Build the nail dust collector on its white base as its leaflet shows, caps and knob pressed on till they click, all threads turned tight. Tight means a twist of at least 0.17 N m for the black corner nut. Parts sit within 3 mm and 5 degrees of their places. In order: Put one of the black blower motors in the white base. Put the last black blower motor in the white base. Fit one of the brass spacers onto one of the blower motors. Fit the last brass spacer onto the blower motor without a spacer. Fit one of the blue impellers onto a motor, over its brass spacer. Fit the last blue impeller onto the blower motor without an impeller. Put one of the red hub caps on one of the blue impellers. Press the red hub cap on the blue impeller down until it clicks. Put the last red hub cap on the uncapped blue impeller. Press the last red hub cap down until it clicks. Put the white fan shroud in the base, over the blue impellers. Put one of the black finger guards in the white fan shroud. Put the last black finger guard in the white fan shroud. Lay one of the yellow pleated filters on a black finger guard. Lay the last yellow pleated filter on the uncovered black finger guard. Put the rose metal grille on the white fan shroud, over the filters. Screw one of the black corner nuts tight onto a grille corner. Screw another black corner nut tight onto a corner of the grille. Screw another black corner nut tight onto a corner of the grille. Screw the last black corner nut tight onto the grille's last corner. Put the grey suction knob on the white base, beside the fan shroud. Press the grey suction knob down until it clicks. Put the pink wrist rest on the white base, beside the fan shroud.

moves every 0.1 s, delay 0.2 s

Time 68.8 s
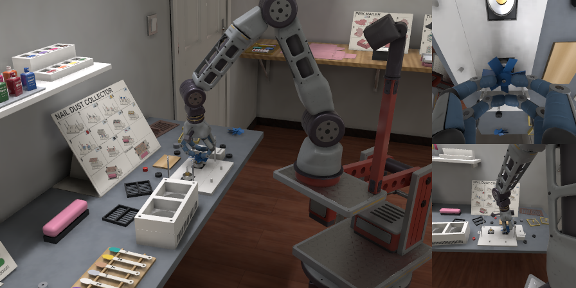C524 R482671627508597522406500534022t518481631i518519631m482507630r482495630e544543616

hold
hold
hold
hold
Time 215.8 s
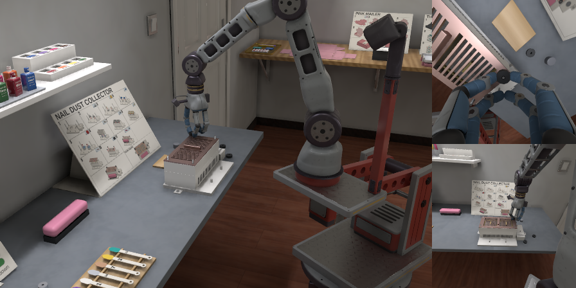C524 R479655641500600500461500592019t518482646i518517646m482507642r482493642e555539625

R497499491501562500500t500508498i500490497m500501501r500499501
R495500492501562500500t500506498i500492498m500503501r500497501
R493500493500562500500t500505498i500494498m500505501r500495501
R492500495500562500500t500504499i500495499m500505502r500495502
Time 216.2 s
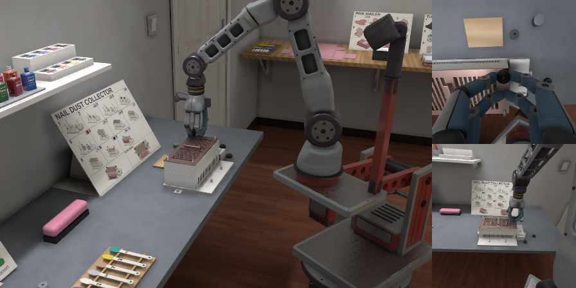C524 R479654637500600500544500590019t518483647i518517646m482507643r482493643e556539624

R492500497500556500500t501503499i500496499m500505502r500495502
R493500498500547499500i500496499
R496500499500529500500t500502499i500497499m500503501r500497501
R498500500500512500500t500502499
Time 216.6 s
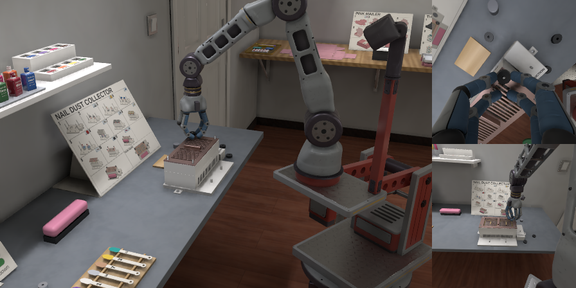C524 R476654635500600500596500529020t518482647i518518647m482512645r482488645e554540624

hold
Rt500504498i500494498m500499499r500501499
R500500500500500500500t500504499i500493498m500498499r500502499
R501500500500497500500t500502500i500497499m500499500r500501500
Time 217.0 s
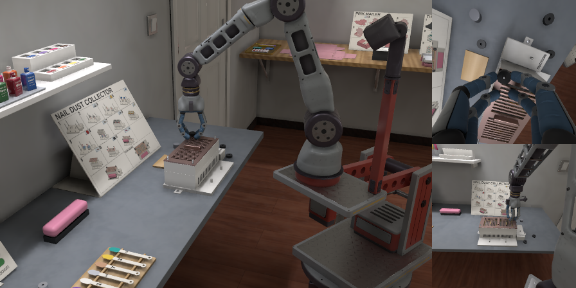C524 R475654635500600500600500503020t518482647i518519647m482515646r482485646e553540624

R501500500500492500500t500499500i500501500m500501501r500499501
R503499500500480500500m500502501r500498501
R505498501500465500500t500499500i500501500m500502500r500498500
R507498503500451500500t500499500i500501500m500502500r500498500
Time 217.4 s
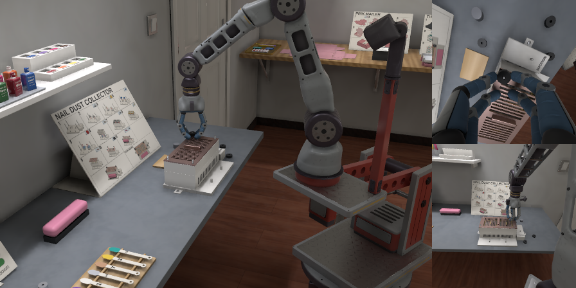C524 R475654635500600500599500511022t518482647i518519647m482514646r482486646e553540624

R508499505500443500500t500498500i500501500m500503500r500497500
R507500506500439500500t500496500i500503500m500504500r500496500
R506499508499438500500t500497500m500504500r500496500
R504500509499437500500t500499500m500504501
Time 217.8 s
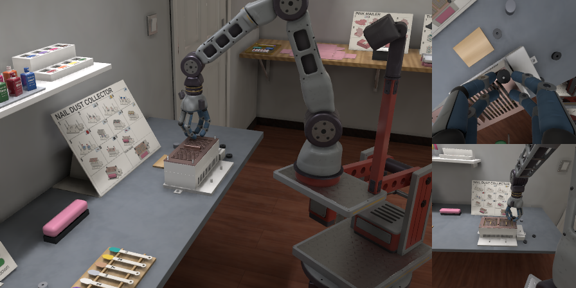C524 R478654636500600500571500571025t518480647i518521647m482517646r482483646e555539624

R502500510499437500500r500497501
R499500509500438500500i500500499
R497500509500438500500i500499499m500501500
R496500509500438501500
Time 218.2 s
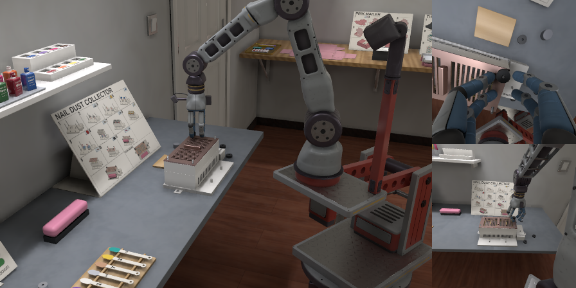C524 R479654640501600500492500600030t518478647i518523647m482521647r482479646e556539625

R494500508499437500500
R493500506499437500500
R491500504500437500500
R491500502500438501500
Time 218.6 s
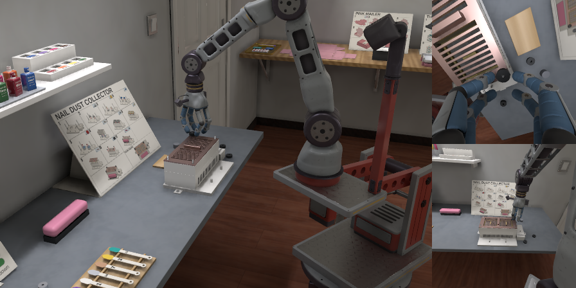C524 R477654643501600500419501559029t518478647i518522646m482522647r482478647e555539626

R490500500500438500500
R490500498500438500500
R491500496500437500500
R493500494499437500500
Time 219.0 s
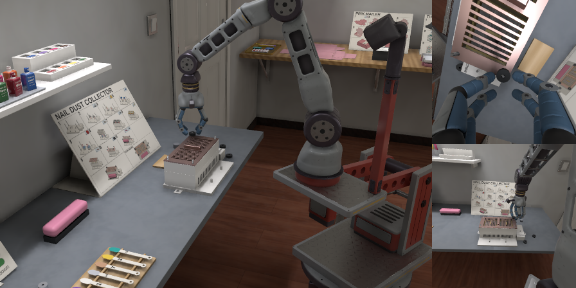C524 R474654644500600500403500478029t518478647i518522646m482522647r482478647e552540627

R494500493499438500500
R495500492499438500500
R497500491500438500500
R499500491500437500500
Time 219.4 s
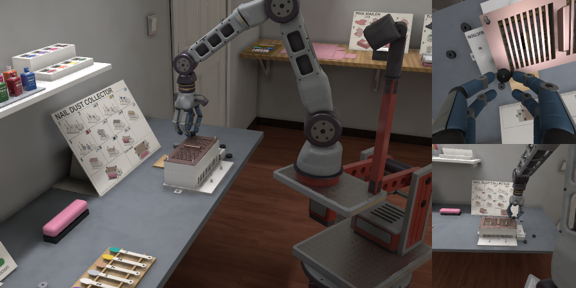C524 R471654641500600500453500412029t518478647i518522646m482522647r482478647e549541626

R501500491500437501500
R503500491499438500500
R505500492499438500500
R506501493500441500500
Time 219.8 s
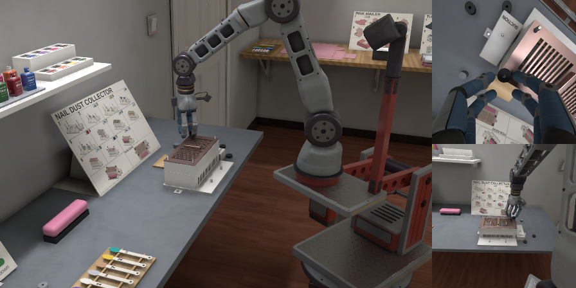C524 R470654638500600500537500407029t518478647i518522646m482522647r482478647e549541625

R507501495500447501500
R505502497500462500500
R503502499500480500500
hold
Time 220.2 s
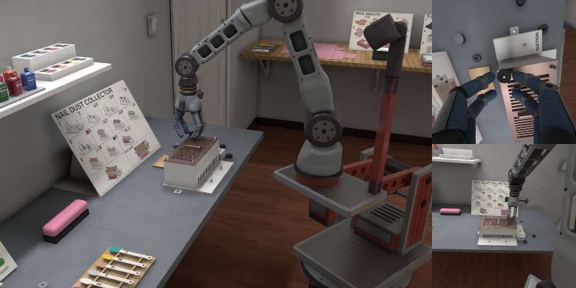C524 R473654635500600500591500459029t518478647i518522646m482522647r482478647e551540624

hold
hold
R500499500500502500500t500504500i500497500m500496500r500504500
R500500500500503500500t500505500i500496500m500495500r500505500
R499500501500508500500t500505500i500496500
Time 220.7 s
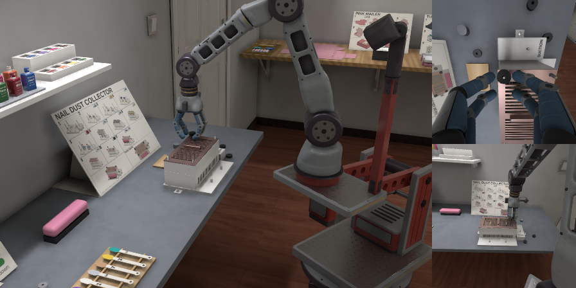C524 R473654635500600500595500469029t518478647i518522646m482522647r482478647e551540624

R497500501500516500500t500503499i500496499m500496499r500504499
R496500502500530500500t500510496i500486495m500487495r500514495
R494500504500543500500t500516493i500477490m500478490r500522490
R494500506500553500500t500514494i500480491m500484492r500516492
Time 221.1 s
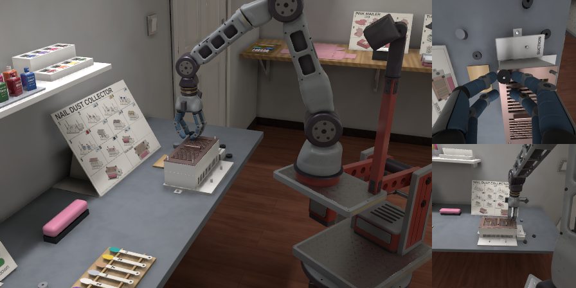C524 R473654635500600500591500458022t518482647i518520647m482517646r482483647e551540624

R495500508500559500500t501513495i500481493m500492497r500508497
R496499509500561500500t501510497i500485495m500496499r500504499
R498499509500562500500t500509497i500487496m500498500r500502500
R500500509500562500500t500507498i500489497m500500501r500500501
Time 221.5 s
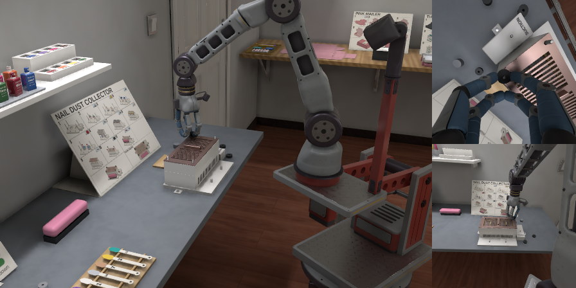C524 R471654637500600500545500410018t518484646i518518646m482506642r482494642e549541625

R502500509500562500500t500505498i500492498m500502501r500498501
R504500509500562499500t500504498i500494498m500504501r500496501
R506500508501562499500t500503499i500496499m500505502r500495502
R507500506501562499500i500497499m500505501r500495501
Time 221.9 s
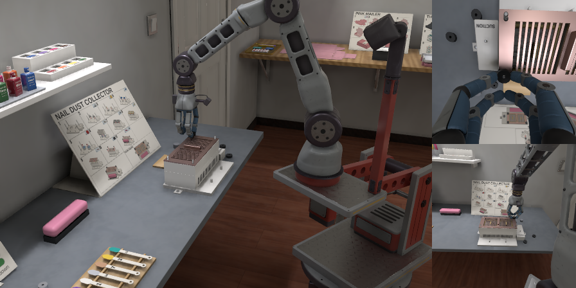C524 R471654641500600500462500408019t518483647i518518646m482508644r482493644e549541626

R508500504501562500500t500503499m500504501r500496501
R509500502500563500500
R510500500500563500500t500505499i500495499m500499500r500501500
R509500498500562500500t500507497i500492497m500495498r500505498
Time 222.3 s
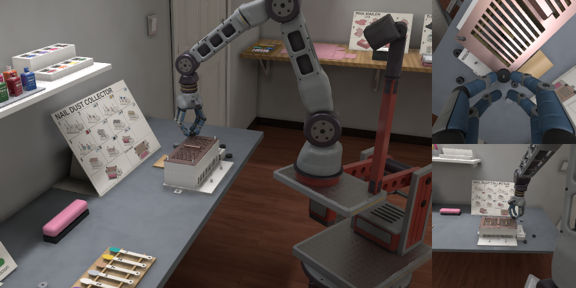C524 R473654644501600500405501468020t518482647i518518646m482513645r482487645e550541627

R508500496501562500500t500508498i500491497m500494498r500507498
R507500495501562500500t501507498i500493498m500497499r500503499
R506499493500562500500t501506498i500494498
R505500492500562500500t501505498i500496499m500503501r500497501
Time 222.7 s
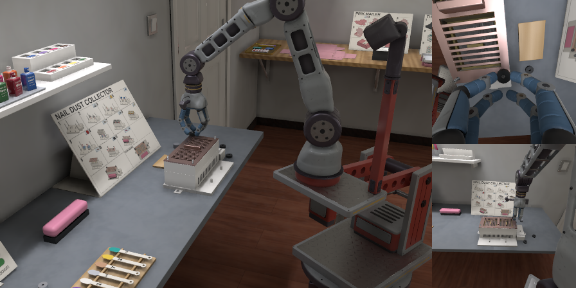C524 R477654643500600500414500551019t518482647i518517646m482510644r482491644e554540626

R503500491500562500500t500504499i500497500m500504502r500496502
R500500491501562500500t500503499i500498500m500504502r500495502
R498500491500563500500i500498499m500504501
R496500491500563500500t500503499i500499499r500497500
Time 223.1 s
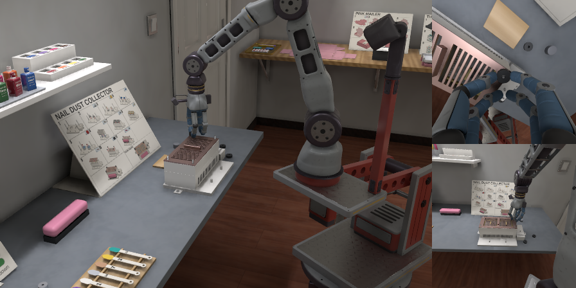C524 R479654640500600500481500598020t518482647i518518646m482511645r482490645e556539625

R495500492500562500500r500498500
R493500493501562499500
R493500495500561499500t501505498i500494498m500497499r500503499
R492500496500556500500t501507497i500492497m500494498r500506498
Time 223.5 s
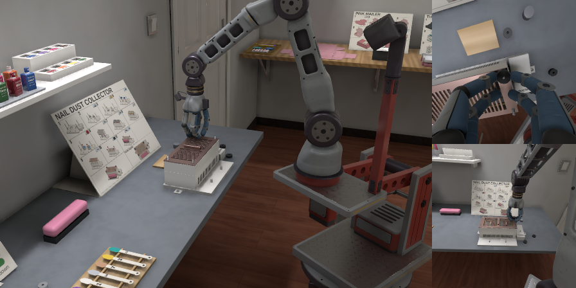C524 R478654637500600500562500578021t518482647i518519646m482515646r482486646e555539624

R493500498500547500500t500508498i500490497m500493498r500507498
R496500499501529500500t500507498i500492498m500497499r500503499
R499499500500512500500r500502499
Rt500504499i500494498m500502501r500498501
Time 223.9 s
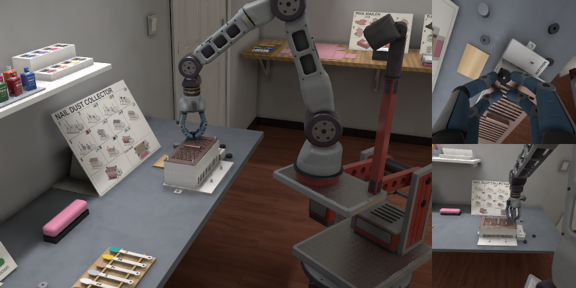C524 R475654635500600500599500514019t518483646i518518646m482510644r482490644e553540624

R500500500i500495498m500503501r500497501
R500500500t500503499i500496499m500504502r500496502
R500500500501497500500t500502499i500498499m500501500r500499500
R501500500500492500500t500501500i500499500m500498499r500502499
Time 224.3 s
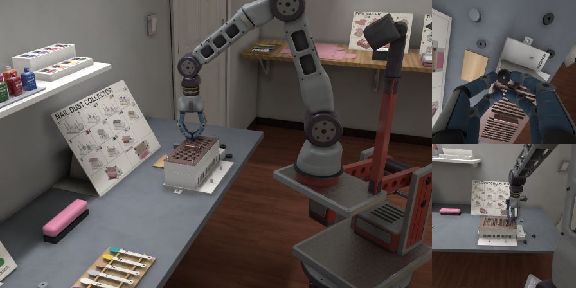C524 R475654635500600499600500503020t518482647i518518646m482510644r482490644e553540624

R503499500500480500500t500499500i500501500m500498499r500502499
R506498502500465500500m500500499r500501499
R507498503500451500500t500499500i500501500m500501500r500499500
R508499505500443500500t500499500i500501500m500502500r500498500
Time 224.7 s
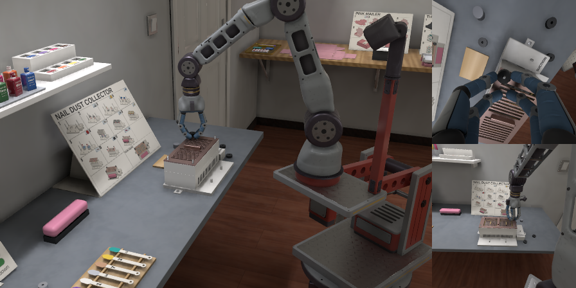C524 R475654635500600500599500515022t518482647i518519647m482511644r482490644e553540624

R507500506499439500500t500495500i500504500m500505501r500494501
R506500507499438500500t500495499m500508501r500491501
R504500509500438500500t500498499i500502500m500508502r500491502
R502500510500438500500i500499500m500506502
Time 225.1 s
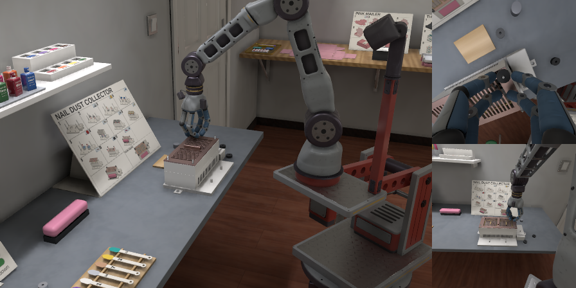C524 R478654637500600500563500578026t518479647i518521647m482513644r482488644e556539624

R499500510500437500500t500501500i500499500m500504501r500496501
R497500509499437500500t500501500
R496500508499437500500
R494500507500438500500
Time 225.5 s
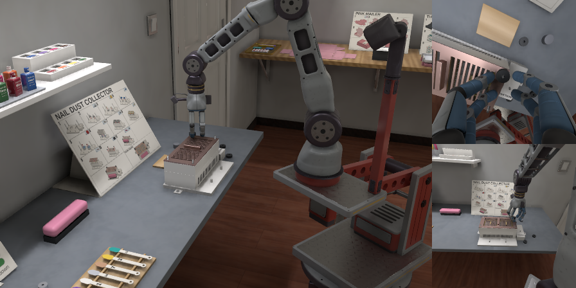C524 R479654640500600500482500598030t518477646i518522647m482521646r482479646e556539625

R492500506500438501500
R491500505500438500500
R491501503499437500500
R491501500499437500500
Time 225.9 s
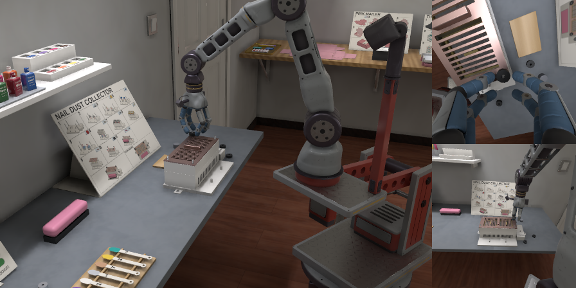C524 R477654643500600500414500551029t518477646i518522647m482522646r482478646e554540626

R491500498500438500500
R491500496500438500500
R492500494500437500500
R493500493499437500500
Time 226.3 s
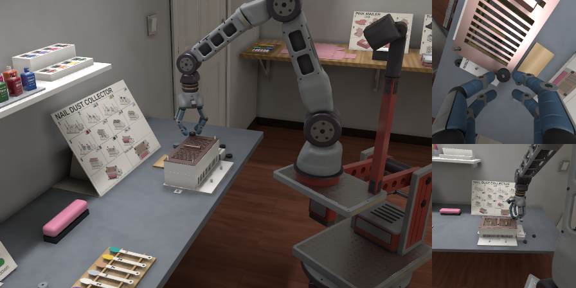C524 R473654644500600500405500468029t518477646i518522647m482522646r482478646e551541627

R495500492499438500500
R497500491499438500500
R499500490500438501500
R501500490500437501500
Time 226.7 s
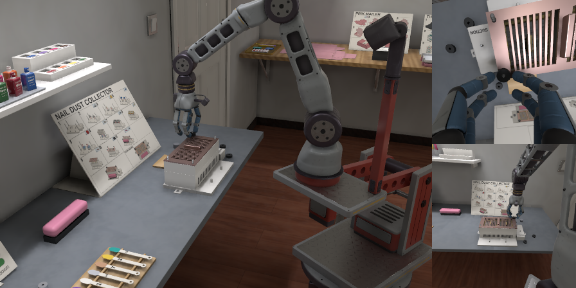C524 R470654641501600500463500407029t518477646i518522647m482522646r482478646e549541626

R504500491500437500500
R505500492499438500500
R506501494499441500500
R506502496500447500500
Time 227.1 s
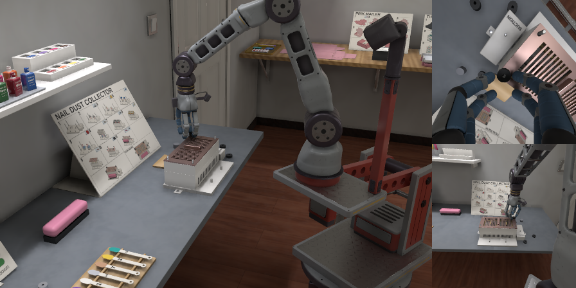C524 R471654637500600500547500411029t518477646i518522647m482522646r482478646e549541625

R505502497500462500500
R503501498500481500500
hold
R500500500500499500500
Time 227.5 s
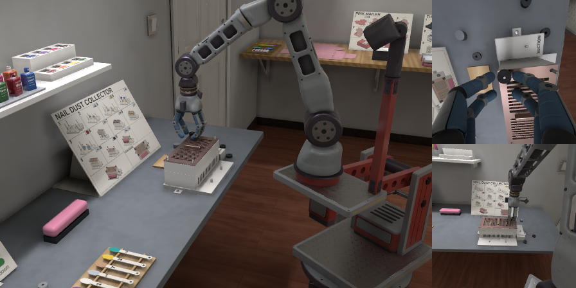C524 R473654635500600500593500463029t518477646i518522647m482522646r482478646e551540624

hold
hold
R500500500500501500500t500501500i500498500m500499500r500501500
R500500500500503500500t500505500i500495500m500496500r500504500
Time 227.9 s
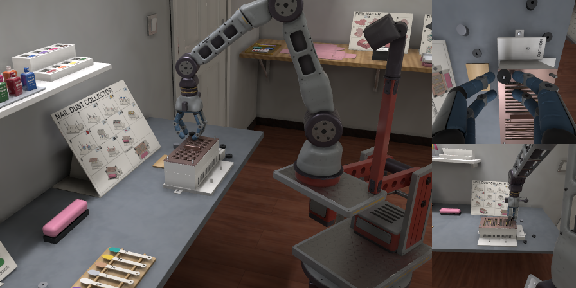C524 R473654635500600500595500468029t518477646i518522647m482522646r482478646e551540624

R499500501500509500500i500495500
R498500501500516500500t500502500i500499500m500499500r500501500
R496500503500530500500t500507498i500488496m500490497r500510497
R494500504500542500500t500516493i500474488m500477490r500523490
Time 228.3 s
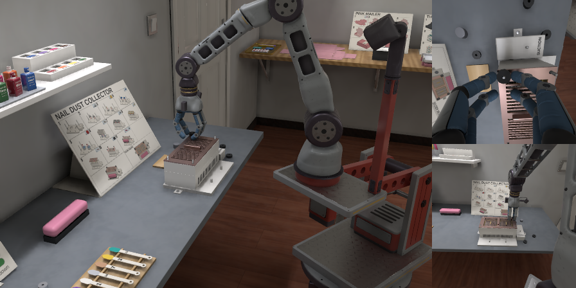C524 R473654635500600500592500461023t518481647i518519647m482519646r482481646e551540624

R494500506500551500500t500522489i500467482m500469484r500530484
R495500507501555500500t500518492i500471486m500482491r500517491
R496500508501556500500t500514494i500477490m500491496r500509496
R497500508500557500500t500511496i500480492m500494498r500506498
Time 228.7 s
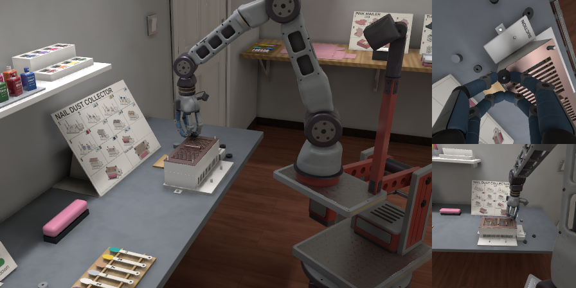C524 R471655637500600500555499416017t518484645i518517646m482505641r482495641e549541625

R499499509500557500500t500509496i500482493m500497499r500504499
R501500509500557500500t500508496i500485494m500498499r500502499
R502500508501556500500t500507497i500487495m500500499r500500499
R504499508501556500500t500506498i500488496m500501500r500499500
